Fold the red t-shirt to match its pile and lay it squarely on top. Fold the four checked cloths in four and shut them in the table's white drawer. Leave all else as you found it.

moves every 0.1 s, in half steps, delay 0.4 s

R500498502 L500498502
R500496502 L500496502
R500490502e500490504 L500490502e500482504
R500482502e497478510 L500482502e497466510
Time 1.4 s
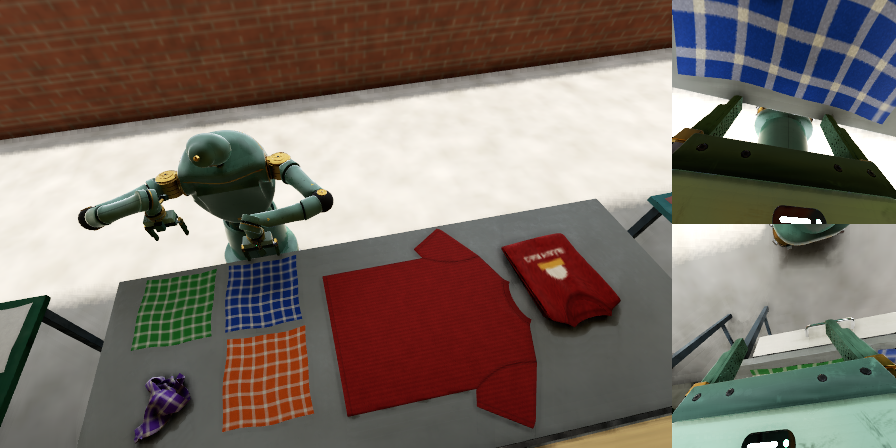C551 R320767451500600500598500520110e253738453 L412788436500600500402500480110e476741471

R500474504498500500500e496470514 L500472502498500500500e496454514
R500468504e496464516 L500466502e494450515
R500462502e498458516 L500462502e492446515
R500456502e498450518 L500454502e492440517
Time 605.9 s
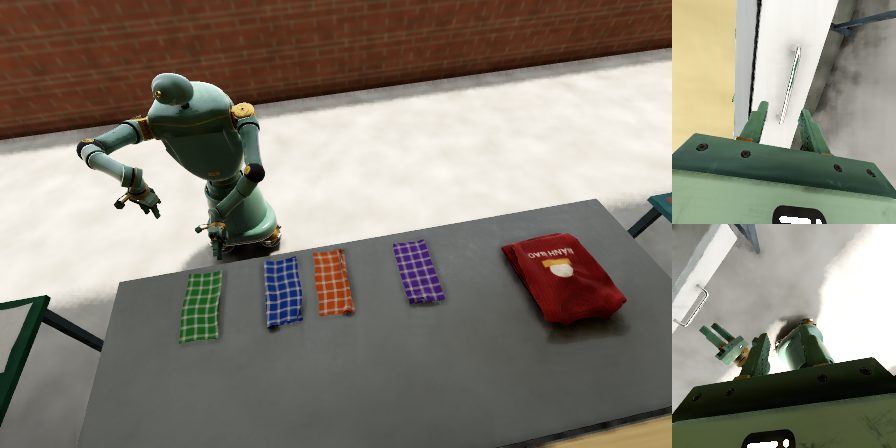C551 R302750466487599505408486536041e251699506 L354809445515523404497597522043e397751523

hold
L501502494
L502504484
L501506474500502500500e488510501
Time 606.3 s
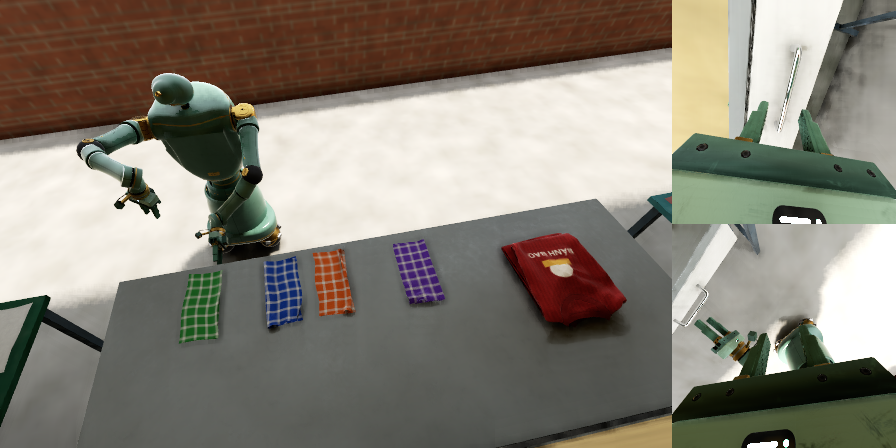C551 R302750466487599505408486536041e251699506 L354809443515521403497598521043e395752523

L504508466e487516505
L506510462e481516504
L504510462e476510501
L503508470
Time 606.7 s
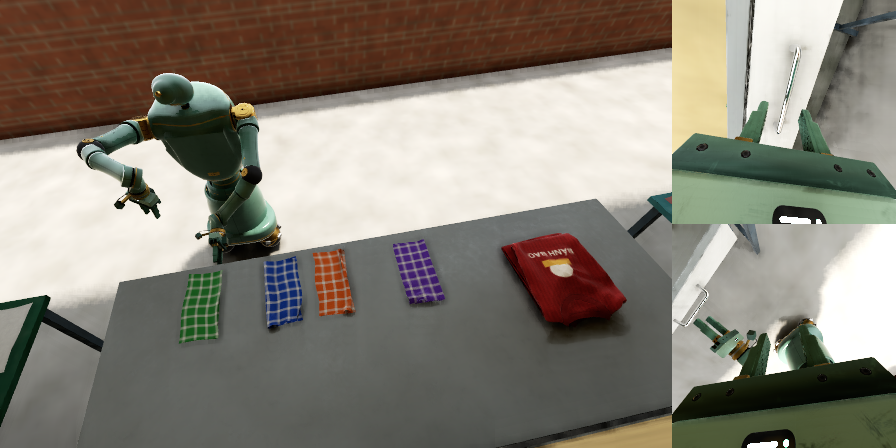C551 R302750466487599505408486536041e251699506 L354810440515521403497598521043e394753523

L502504480
L501500490
hold
hold
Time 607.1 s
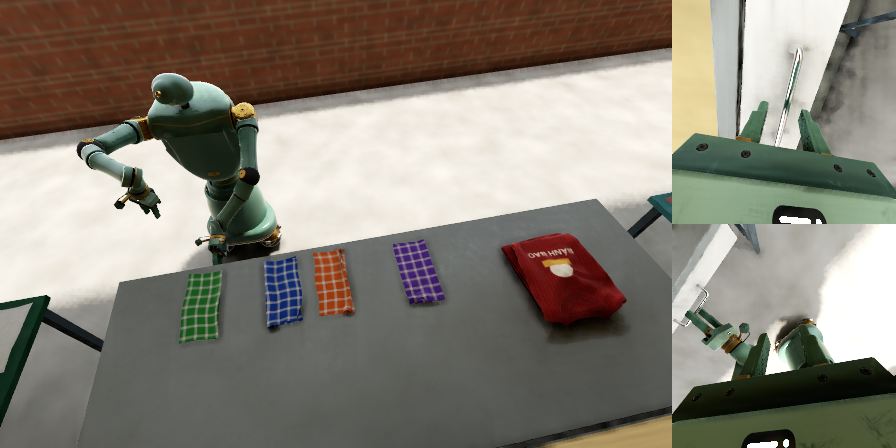C551 R302750466487599505408486536041e251699506 L355812433514521403497598521043e389755523

hold
L502498500500500500460
L500498500500500500460
L500498502500500500460
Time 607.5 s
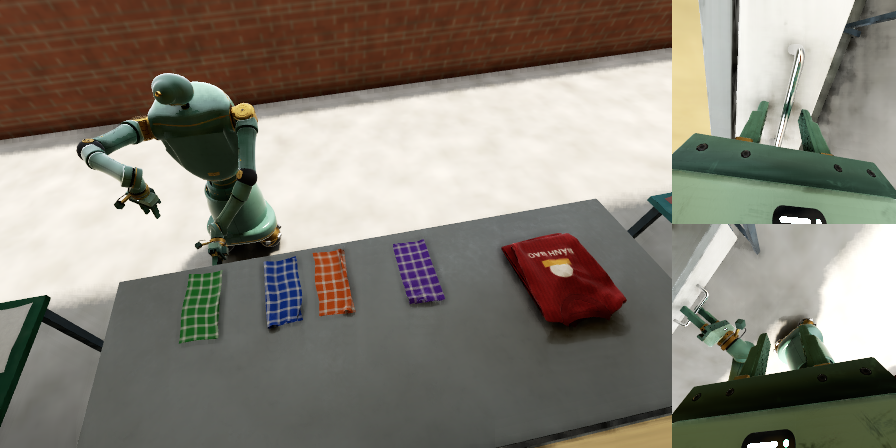C551 R302750466487599505408486536041e251699506 L355813430514521403497598521043e388756523

hold
hold
hold
hold
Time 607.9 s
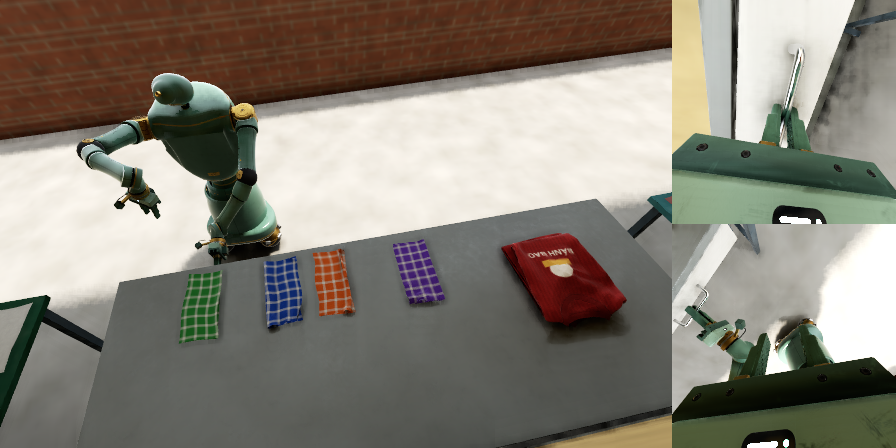C551 R302750466487599505408486536041e251699506 L355813430514521403496598521010e388756523

hold
L500498504
L499500508
L496500514
L496500516
L496500516
L498500516
L498500516
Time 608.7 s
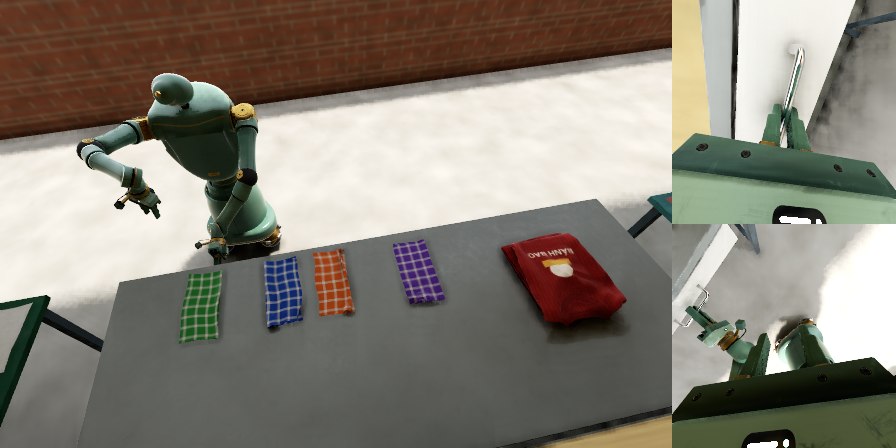C551 R302750466487599505408486536041e251699506 L355813431514521403496598521010e389756523

L498498516
L499498512
hold
hold
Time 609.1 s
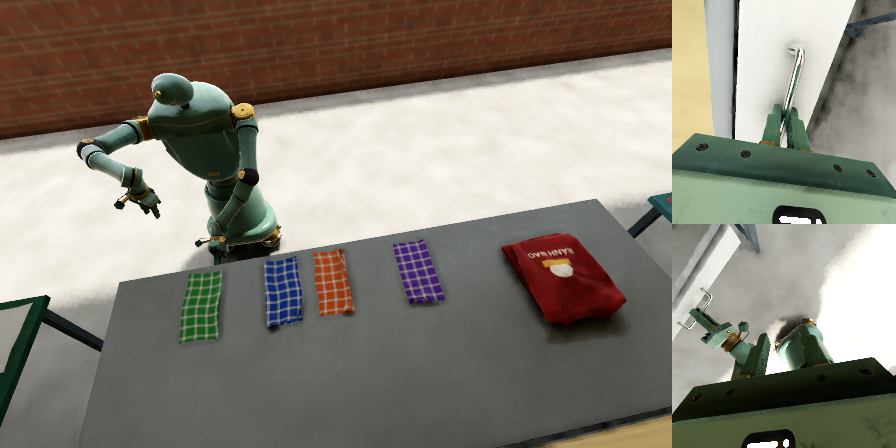C551 R302750466487599505408486536041e251699506 L355813434514521403496598521010e391756524

L500498504
L499498512
L498498520
L497498530
L496498536
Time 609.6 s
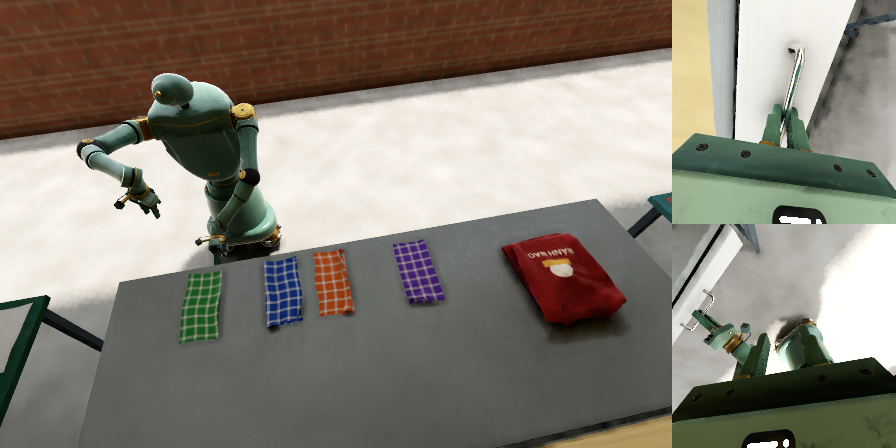C551 R302750466487599505408486536041e251699506 L355813435514521403496598521010e391756524

L495498544
L494498548
L494498548
L494498548
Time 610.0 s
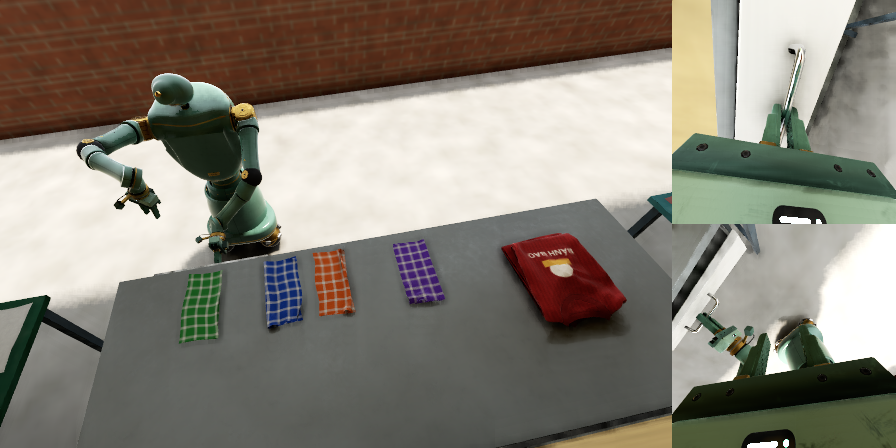C551 R302750466487599505408486536041e251699506 L353813441514521403496598521010e394757525

L496498548
L496498550
L496498548
L498498548
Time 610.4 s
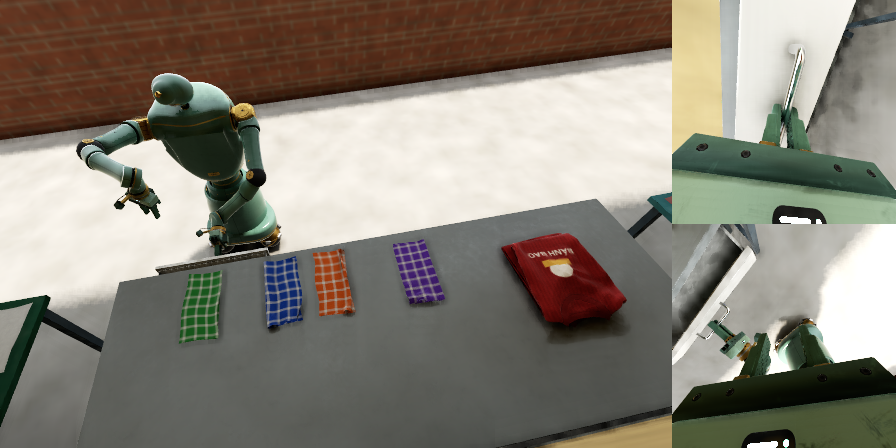C551 R302750466487599505408486536041e251699506 L352813450514521403496598521010e399759527

L498496548
L498496550
L498496548
L500496548
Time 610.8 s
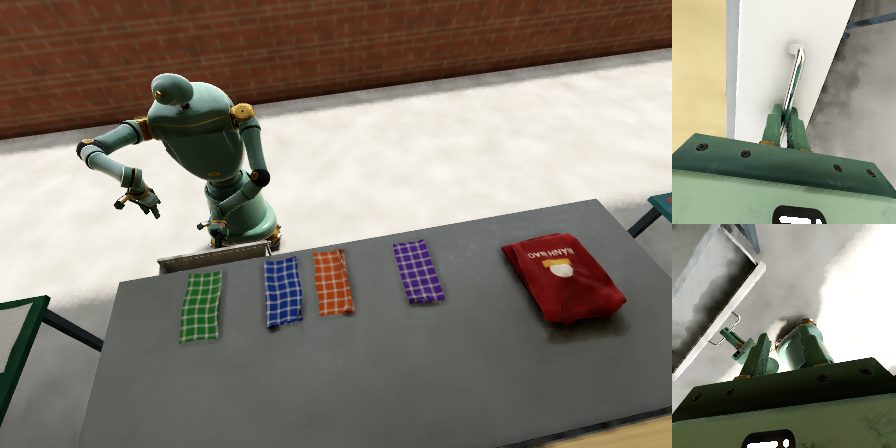C551 R301750466487599505408486536041e251699506 L350813461514522403496598521010e402763530

L501496544498500498500
L501496540498498498500
L502496532498496498500
L503496527
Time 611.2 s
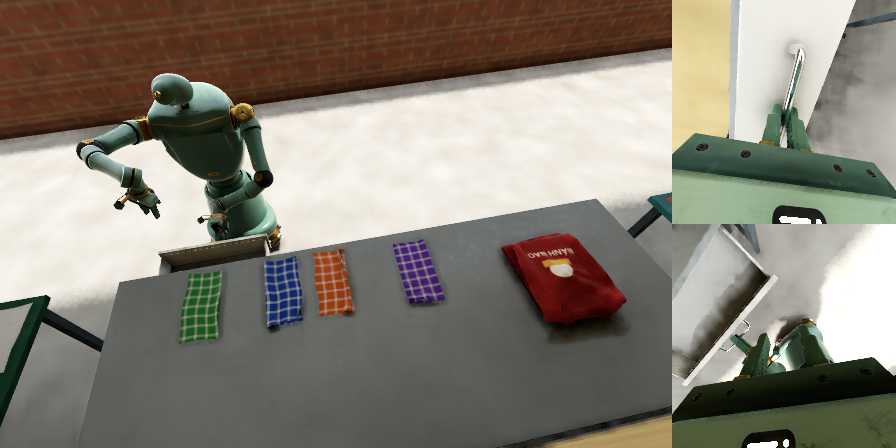C551 R301750466487599505408486536041e251699506 L348813470514522404496598522010e404767533

L506496517498494498500
hold
hold
hold
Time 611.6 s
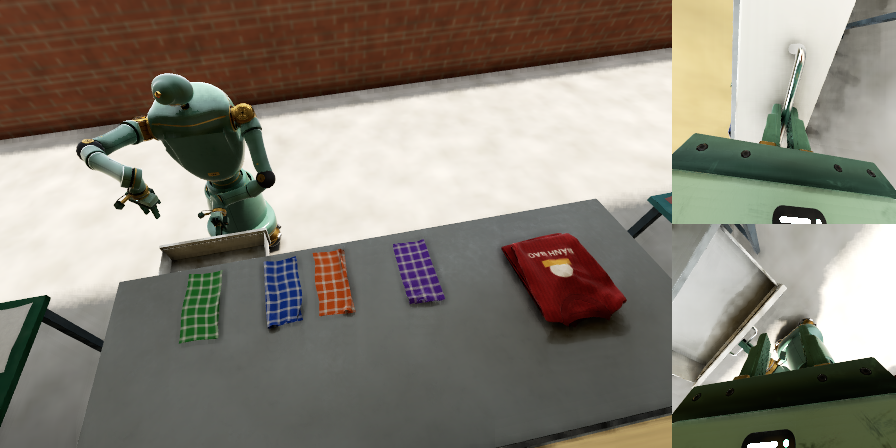C551 R302750466487599505408486536041e251699506 L347813477515522404496598521010e405771536

L508496503
L507496509
L505496513
L504496515
L504496515
L504496515
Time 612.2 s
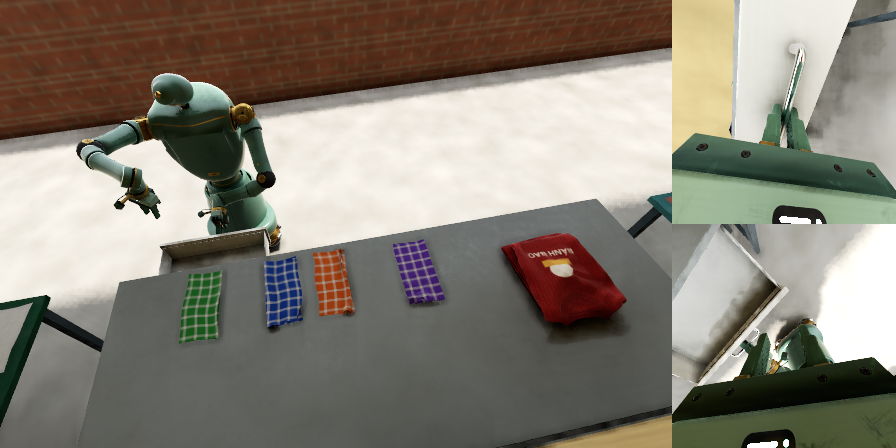C551 R302750466487599505408486536041e251699506 L347813478515522404496598521010e405772537

L505496513
L503496512
L502496514
L502496514
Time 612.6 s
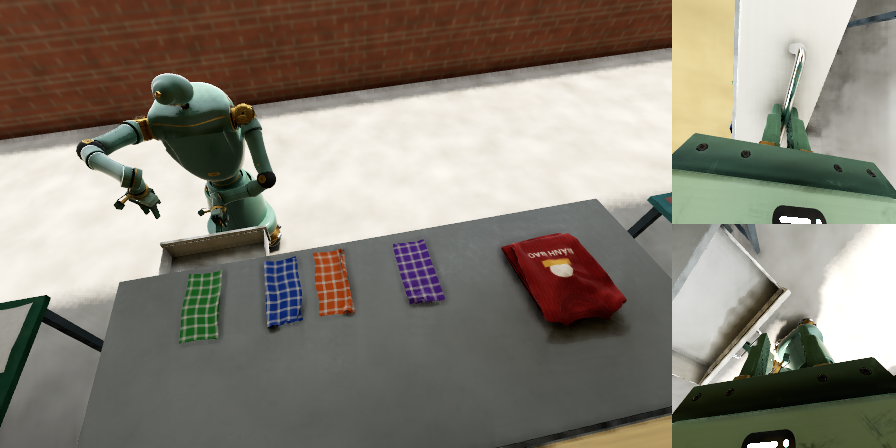C551 R302750466487599505408486536041e251699506 L346813481516522404496598521010e405774538

L502496514e500504502
L502496514e500502502
L502496514
L502496514
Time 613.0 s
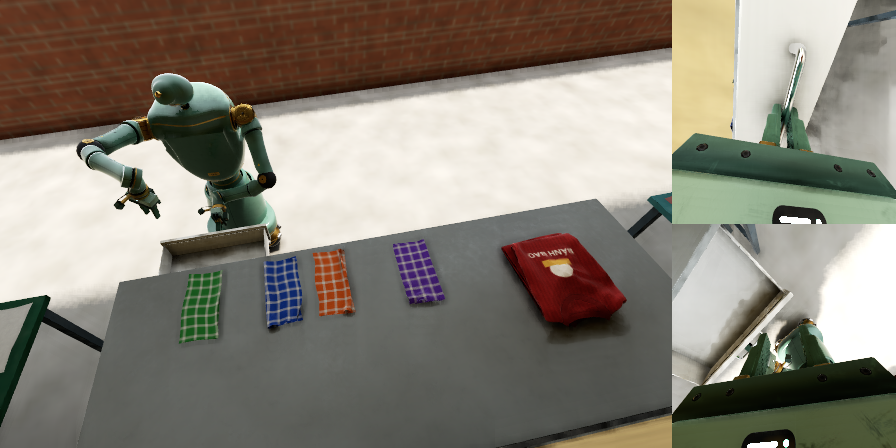C551 R302750466487599505408486536041e251699506 L346813483516521404496598521010e405775540

L502496514
L502496514
L502496514
L502496514
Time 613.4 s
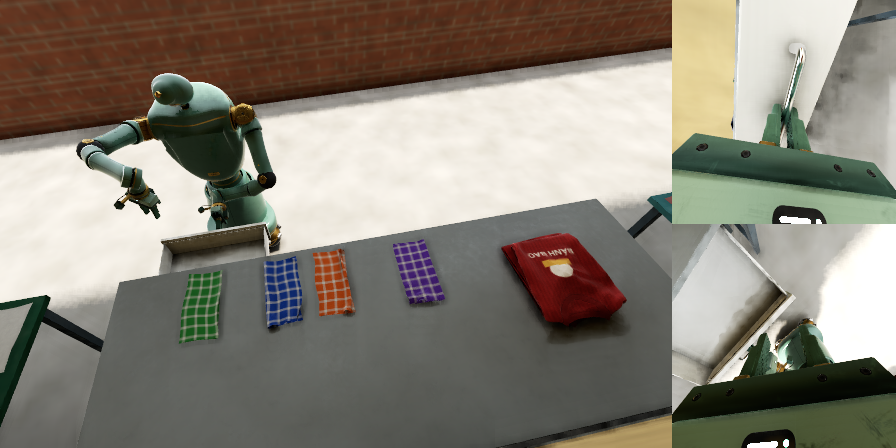C551 R302750466487599505408486536041e251699506 L346813485516521404496598521010e405776540

L502496514
L502496514
L502496514
L500496514
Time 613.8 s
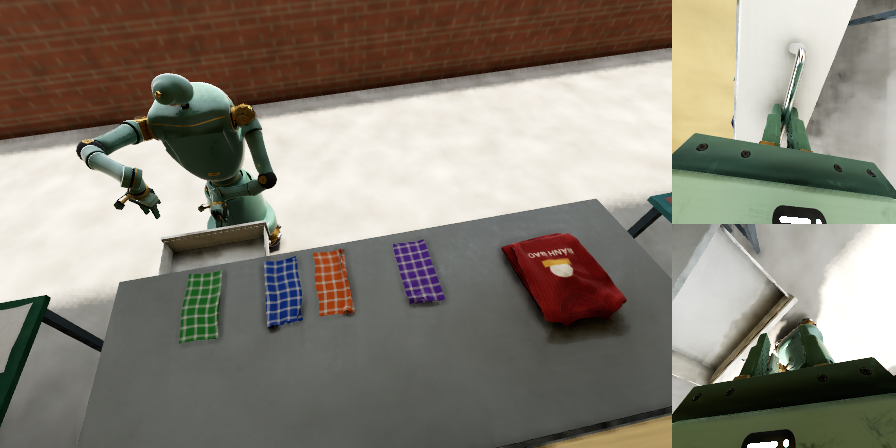C551 R302750466487599505408486536041e251699506 L345813487517522404496598521010e405777541

L500496514
L500496516
L500496516
L500496514
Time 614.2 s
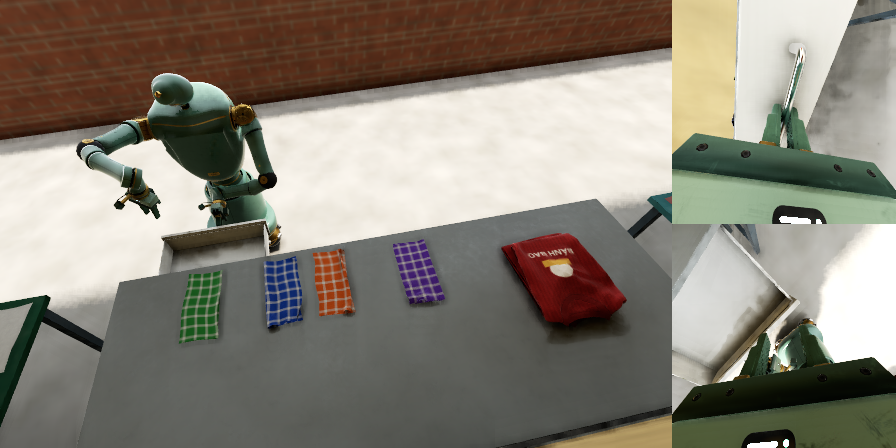C551 R302750466487599505408486536041e251699506 L345813490517522404496598521010e405778543

L503496512
hold
L504496504
hold
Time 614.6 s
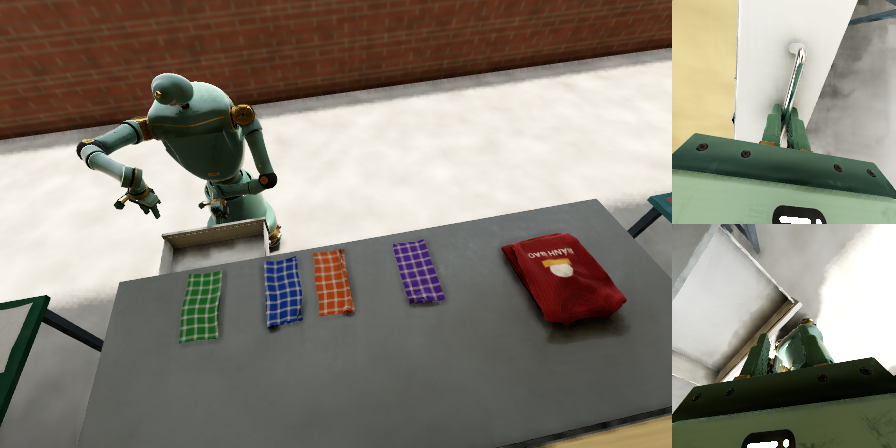C551 R302750466487599505408486536041e251699506 L344813493517522404496598521010e405780544

hold
L500498502500500500500
hold
hold
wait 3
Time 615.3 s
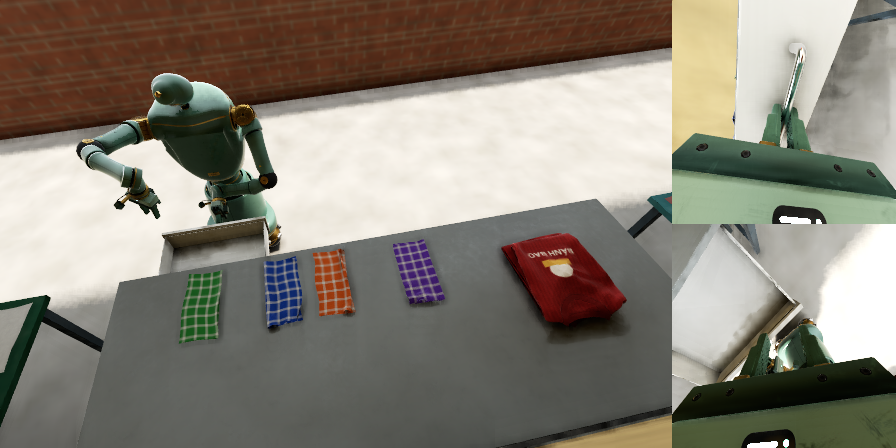C551 R302750466487599505408486536041e251699506 L344813493517522404496598521010e405780545

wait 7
L500498502500500500530
hold
hold
hold
hold
hold
R502498502498506500505 L500498518502502498500
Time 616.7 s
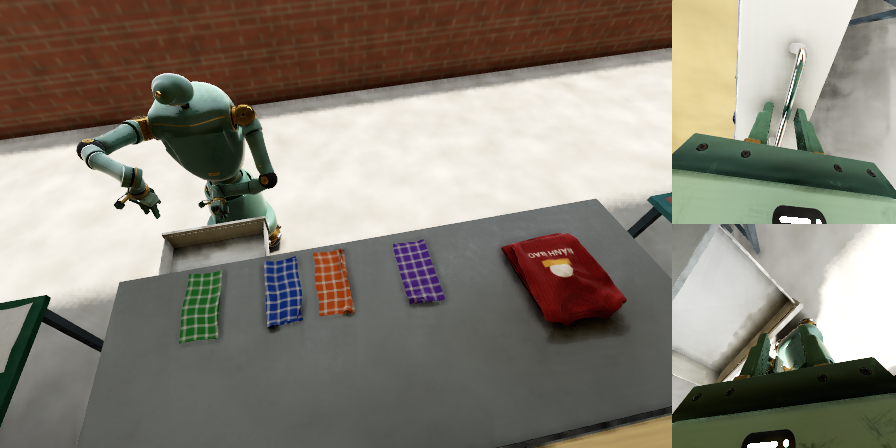C551 R302750466487599505408486536041e251699506 L344813493517522404496598521040e405780545

R506498503498512500514 L500496534506502499500
R509498505496522498500 L505490545514504502500
R513498506494528497500 L511484544520504502503
R512498503494526497500 L517484530528502503500
R510496503496522498500 L523484513532500506500e532482500
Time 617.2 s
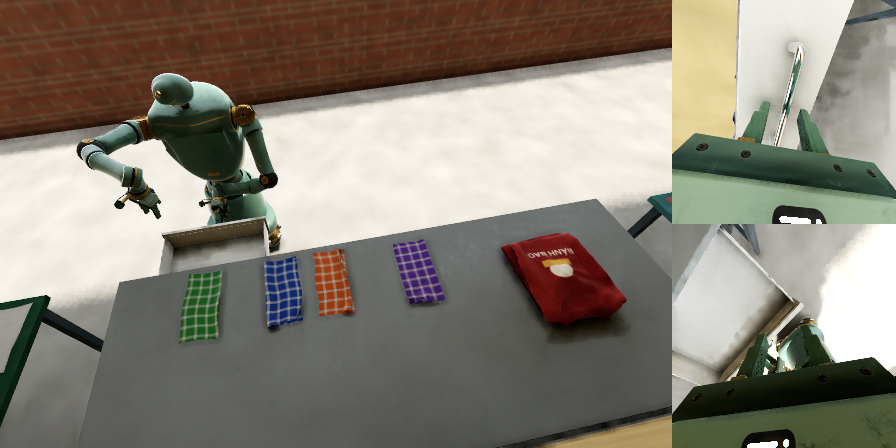C551 R303750466488599505410487542055e251699506 L344813498516525404496597525040e406781547

R508498503498520498500 L528480505534500506500e537474496
R509498505498518498500 L534474506534500506503e540474499
R511496505496518500500 L538468506534500504500e542474503
R511496505496520500500 L540464505534498504500e540472503
